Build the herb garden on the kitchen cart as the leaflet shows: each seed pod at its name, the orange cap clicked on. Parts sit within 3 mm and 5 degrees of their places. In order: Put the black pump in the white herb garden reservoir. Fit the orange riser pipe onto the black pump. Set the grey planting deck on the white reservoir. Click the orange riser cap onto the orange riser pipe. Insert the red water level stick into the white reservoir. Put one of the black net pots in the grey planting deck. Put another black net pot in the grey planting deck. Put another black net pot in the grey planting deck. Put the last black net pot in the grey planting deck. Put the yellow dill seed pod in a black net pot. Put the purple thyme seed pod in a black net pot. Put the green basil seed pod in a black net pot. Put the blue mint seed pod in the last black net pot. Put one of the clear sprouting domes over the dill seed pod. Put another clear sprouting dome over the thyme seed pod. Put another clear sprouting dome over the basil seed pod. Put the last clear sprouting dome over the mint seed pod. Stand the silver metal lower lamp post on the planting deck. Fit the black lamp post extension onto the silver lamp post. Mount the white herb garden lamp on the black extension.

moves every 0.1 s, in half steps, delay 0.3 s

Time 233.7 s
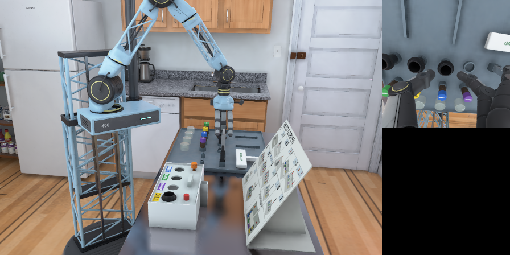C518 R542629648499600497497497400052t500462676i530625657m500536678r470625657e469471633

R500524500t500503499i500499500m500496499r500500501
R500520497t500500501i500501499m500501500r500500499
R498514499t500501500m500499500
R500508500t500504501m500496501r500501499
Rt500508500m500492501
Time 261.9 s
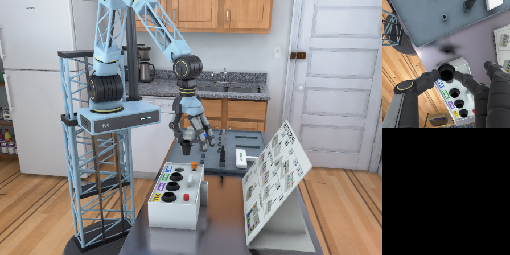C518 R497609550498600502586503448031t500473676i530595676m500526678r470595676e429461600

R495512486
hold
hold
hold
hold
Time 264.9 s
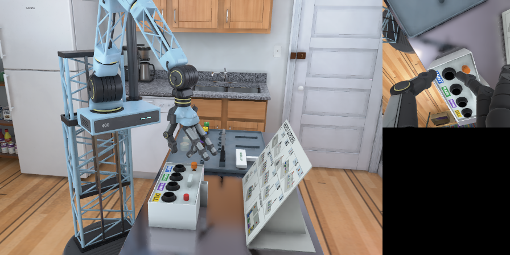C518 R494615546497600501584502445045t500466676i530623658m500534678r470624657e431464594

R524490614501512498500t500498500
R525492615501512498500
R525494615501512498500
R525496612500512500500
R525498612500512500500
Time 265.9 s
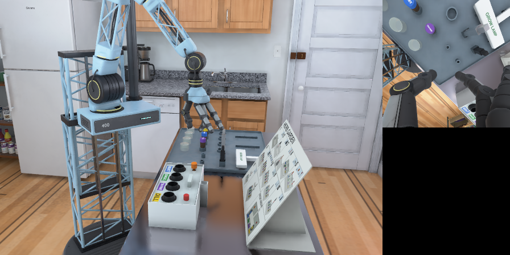C518 R507610604500600497569498428043t500465676i530625657m500532678r470624658e430455622

R524508614501510498500
R524512614501510498500
R524516614501512498500
R524520614501512498500
R522524613501512498500
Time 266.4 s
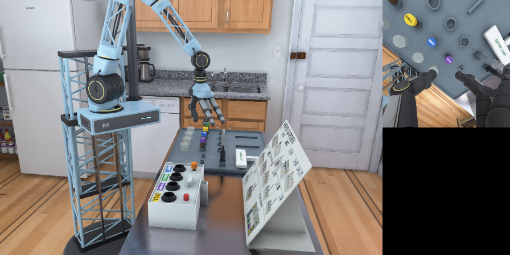C518 R514612634501600496561497421043t500465676i530625657m500532678r470624658e435456629

R521534607500512497500
R520544601498512499500
R517550579500510500500
R509550549501506498500
R503536520
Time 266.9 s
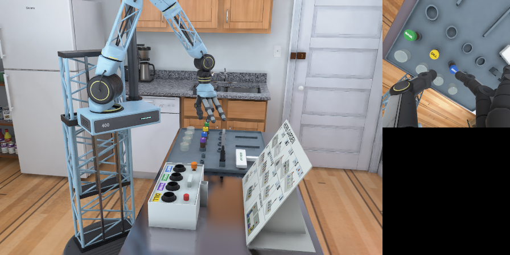C518 R520619663502600495551495414043t500465676i530625657m500532678r470624658e448460637

hold
R500500500
hold
R500500500m500499500
R500508500
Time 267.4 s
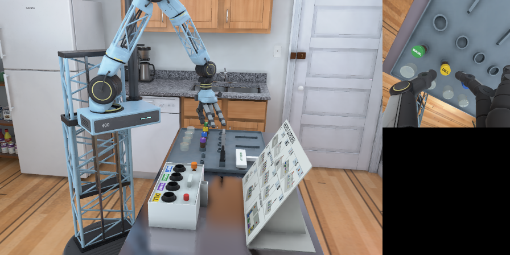C518 R522627672502600495548494412043t500465676i530625657m500532678r470624658e459465643

R500516500t500503500i500498501m500494499r500499500
R500522500t500501500i500499500m500498500r500501499e518510496
R500524500t500502500m500497499r500501499
R498520499t500506499i500497503m500492498r500501499
R498514499t500500501i500501499m500500501r500503497
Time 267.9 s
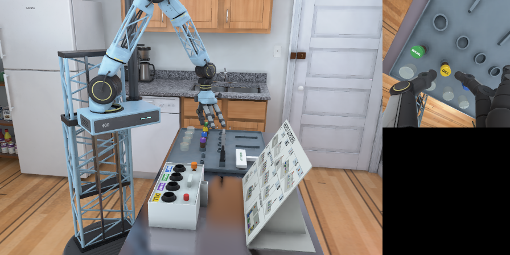C518 R522629672502600495548494412040t500466676i530623658m500529678r470622659e460466643

R499508502t500503500m500498501
R500506500t500504500m500498501
R500504500t500509500i500502499m500495500
Rt500505500m500495500
Rt500504500m500496500
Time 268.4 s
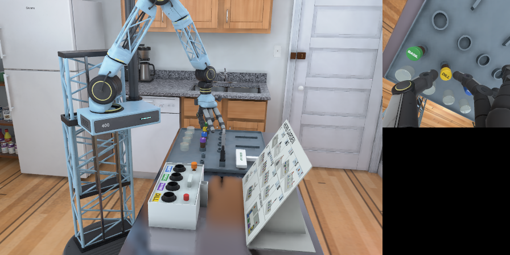C518 R522633672502600495548495412034t500469676i530623657m500526678r470621661e464468643

Rt500501499i500498502m500495498
Rt500506498i500496504m500489496r500501499
Rt500510496i500492507m500483493r500496503
Rt500511496i500491507r500493506
R498480499t500512496i500491507m500484494r500493506
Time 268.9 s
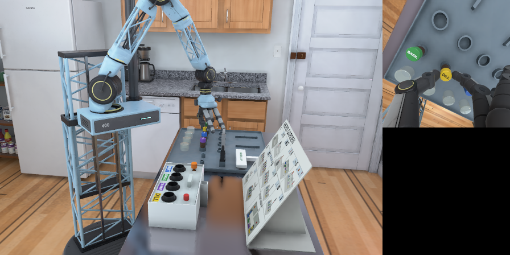C518 R522634672502600495548495412025t500474676i530625657m500522678r470621661e465468643

R497452498t500511497i500492506r500495504
R493428480i500492505r500496503
R488418452i500492505r500497502
R485424425i500492505
R481436407i500492505r500498501
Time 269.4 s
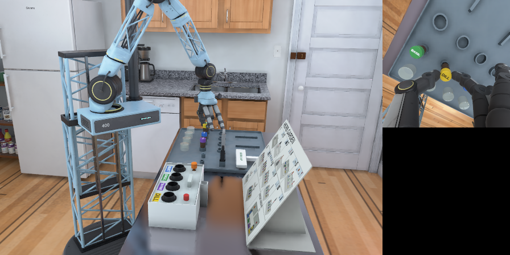C518 R521628672502600495548494412023t500475675i530613667m500521677r470611668e461466642

R479452396
R479462390r500498501
R480470389i500498501r500496502
R480472389
R478478387r500495502
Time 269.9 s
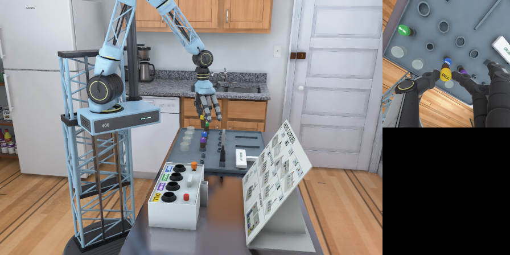C518 R517611650502600495548495412023t500475675i530601674m500521677r470608670e440457635

R476480386i500499500r500495502
R476484386r500495503
R478484387i500498500r500494503
R478486387i500497501
R478488385i500496501r500498501
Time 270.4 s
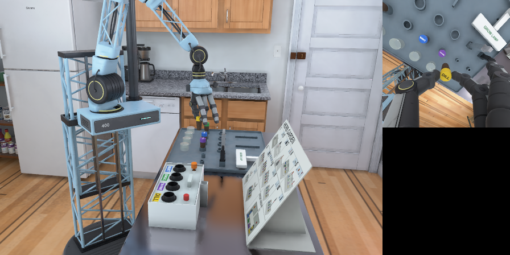C518 R511605621502600496548495412023t500475675i530599675m500521677r470600674e428454631

R478492385r500498500
R478492385
R480494384
R479494386
R479496383
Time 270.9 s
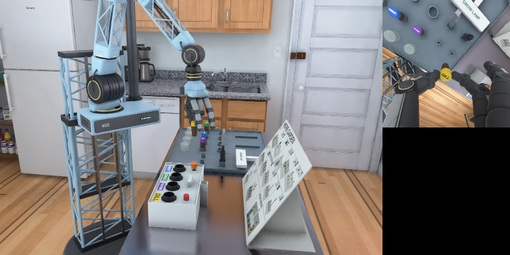C518 R505602591502600496548496412023t500475675i530594676m500521677r470595676e424454626

R478496385
R478498385
R480500384
R479502386
R479502386
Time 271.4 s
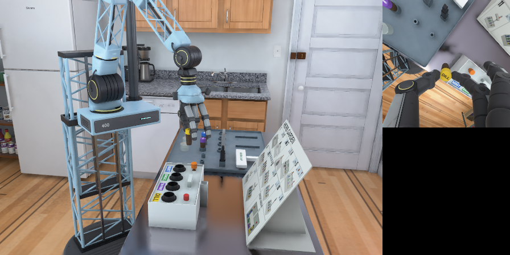C518 R499600561502600496548496412023t500475675i530594676m500521677r470594676e426456616

R478502385
R478504385
R479508383
R478508385496500499500
R479510386
